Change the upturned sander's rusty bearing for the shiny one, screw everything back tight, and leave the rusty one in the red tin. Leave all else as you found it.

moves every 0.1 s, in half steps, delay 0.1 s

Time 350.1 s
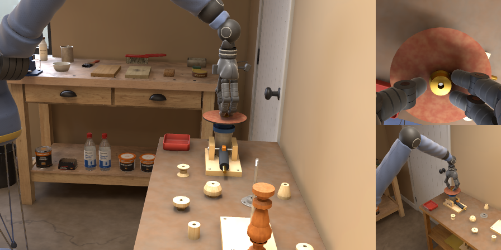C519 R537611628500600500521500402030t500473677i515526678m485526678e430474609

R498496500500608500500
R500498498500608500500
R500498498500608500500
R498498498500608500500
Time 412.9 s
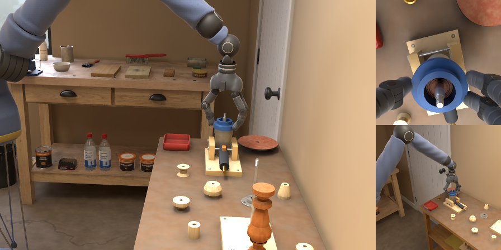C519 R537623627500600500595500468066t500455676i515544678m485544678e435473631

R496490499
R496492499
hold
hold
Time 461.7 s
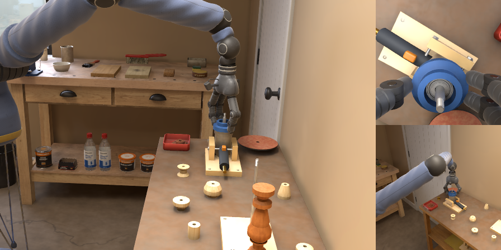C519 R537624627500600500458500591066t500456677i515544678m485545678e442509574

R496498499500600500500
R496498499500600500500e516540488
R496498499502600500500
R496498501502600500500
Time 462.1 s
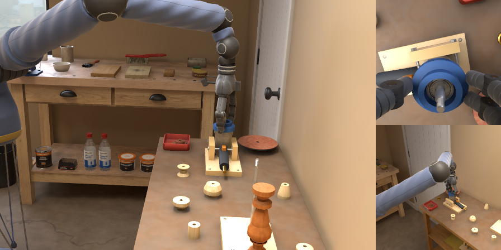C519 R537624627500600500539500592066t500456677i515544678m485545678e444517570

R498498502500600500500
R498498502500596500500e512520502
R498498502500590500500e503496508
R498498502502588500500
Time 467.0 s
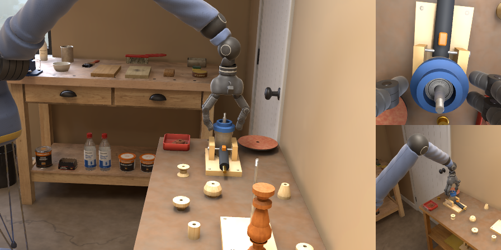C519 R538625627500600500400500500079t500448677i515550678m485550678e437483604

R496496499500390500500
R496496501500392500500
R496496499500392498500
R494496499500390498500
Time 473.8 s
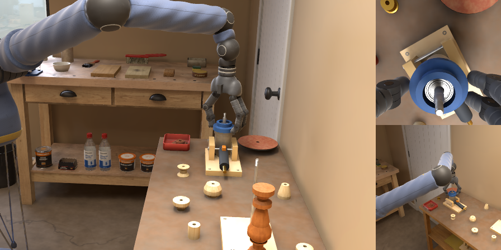C519 R537626627500600500583500445074t500451677i515548678m485547678e446524567

R496498499500420500500t500498500i500501500m500502500
R494496499498404500500
R496494499498402498500
R496496499500400500500
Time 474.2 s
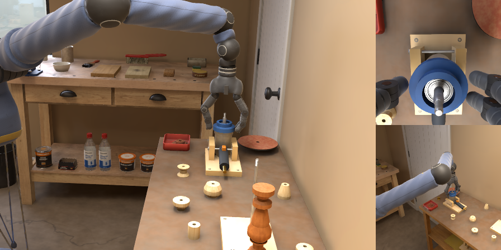C519 R537626627500600500600500499079t500448677i515550678m485549678e445521568

R496498497500400500500e497468522
R498496498500400500500
R496496499500402500500
R498496500500400498500
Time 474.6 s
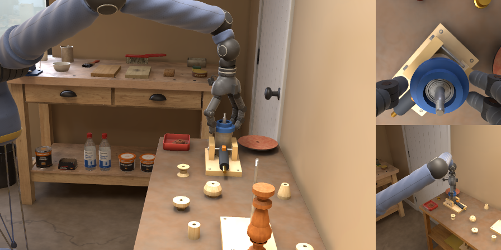C519 R537626627499600500574501567079t500448677i515550678m485550678e444513573

R498496498500398498500e496466530
R496496497500396500500
R498494502500396500500
R498496502500396500500
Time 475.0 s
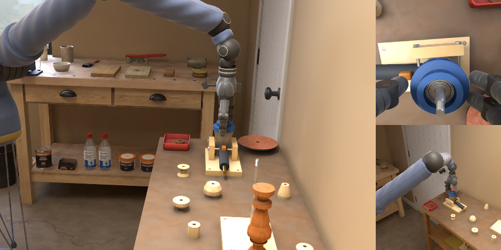C519 R537626627499600500507500600079t500448677i515550678m485550678e441504578

R498496500500396498500
R496496497500396498500e498464542
R496494497500396498500
R498494502498396500500
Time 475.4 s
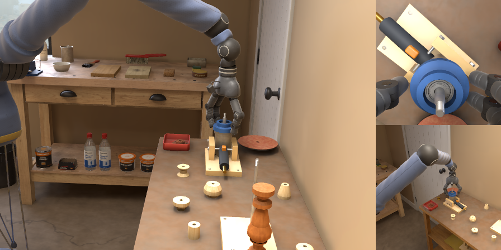C519 R537626627500600500442500582079t500448677i515550678m485550678e439496586

R498496502500396500500
R498496502500396498500
R496496499500396498500
R496496499500396500500
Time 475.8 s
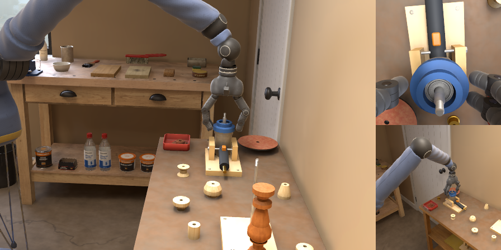C519 R538626627500600500400500508079t500448677i515550678m485550678e438487596

R496496499500396500500e504476557
R496496499500396498500
R496494501500396498500
R496496501500396500500
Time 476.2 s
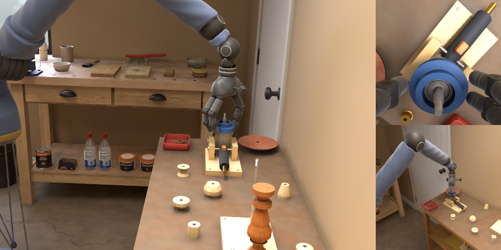C519 R538626627500600500424500435079t500448677i515550678m485550678e437480609

R496496499500396500500
R496496499500396500500
R496496499502396498500
R496496499502398498500
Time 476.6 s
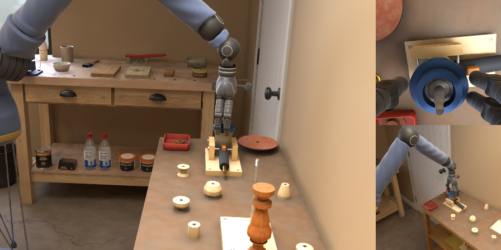C519 R537626627500600499492499400079t500448677i515550678m485550678e436476622

R496496497500400500500
R496496499500402500500e514506546
R496496499500404500500e512510518
R496496497500420500500e510510497
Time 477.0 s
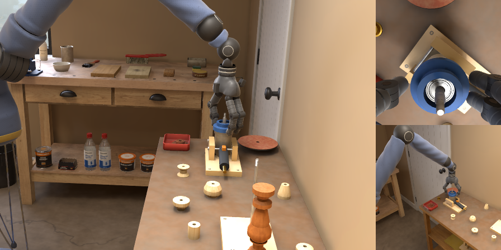C519 R537626627500600500554500416079t500448677i515550678m485550678e436474633

R496496497500456498500
hold
R498496502500500500500
hold
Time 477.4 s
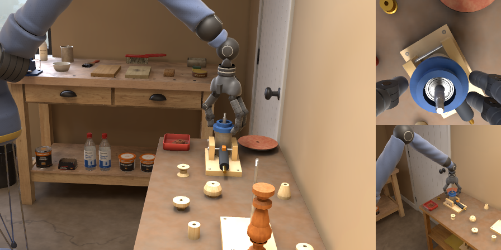C519 R537626627500600500581500442079t500448677i515550678m485550678e436473633

hold
Rt500505500i500495500m500495500
R496496499500502500500
R496496499t500505500i500495500m500495500
R496496499500502500500t500505500i500495500m500495500
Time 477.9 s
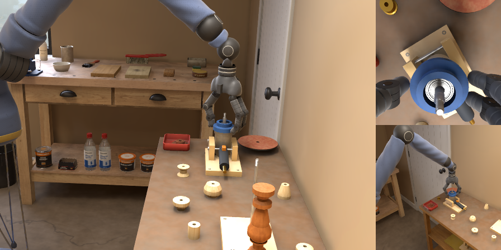C519 R537626627500600500581500441073t500451677i515547678m485547678e436474633

R496496499500502500500t500501500i500499500m500499500
R498496500500510500500t500507499i500495500m500495500
R498496500500544500500t500513498i500490499m500490499
R498496500500582500500t500518497i500486498m500486498
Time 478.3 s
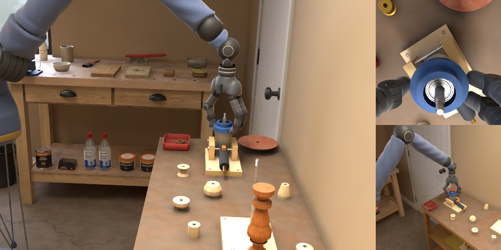C519 R537626627500600500579500438070t500453677i515546678m485546678e436474633

R498496500500600498500
R498496500500604498500t500519497i500486498m500486498
R498496500500604500500t500519496
R498498500500604500500
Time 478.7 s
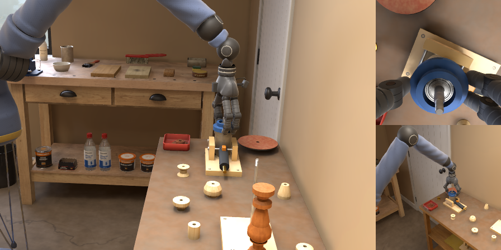C519 R537626627500600500522500403067t500454677i515544678m485544678e436476621

R498496500500604500500
R498496498500604500500
R498498498502604500500
R498496498500604500500
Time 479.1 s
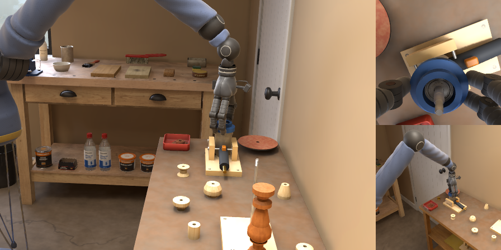C519 R537626627500600500448500415067t500454677i515544678m485544678e437480608

R498496498500602500500
R498498498500602500500
R498498498500604500500
R498498498500604500500
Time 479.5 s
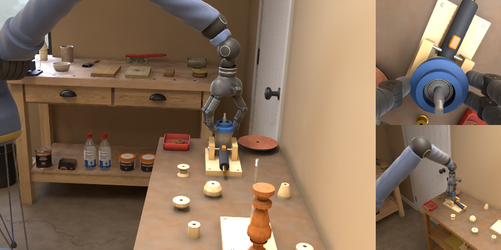C519 R538626627500600500403500476067t500454677i515544678m485544678e438488596

R496498497500604498500
R496496497500604498500
R496498497500604500500e519546468
R496498497500602500500
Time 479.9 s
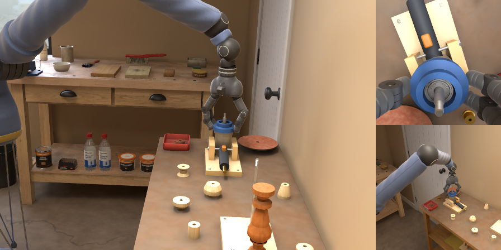C519 R538626627500600500414500551067t500454676i515545678m485544678e440497585

R496496497500602500500
R496498499500604500500
R496498499500604500500
R496496499500604500500e517544480
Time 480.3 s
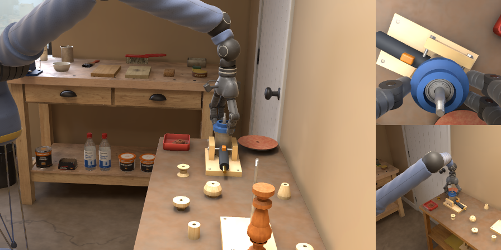C519 R537626627500600500464500593067t500455676i515545678m485544678e442506577

R496496499500604500500
R496498501500602500500
R496498501500600500500
R496498501500600500500e518540490
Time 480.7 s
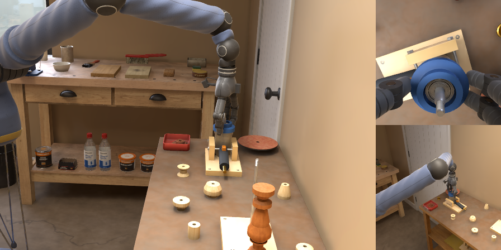C519 R537626627500600500549500587067t500455676i515545678m485544678e443515571

R496498501502600500500
R498496502502598500500
R498496502500598500500
R498496502500598500500e515534496
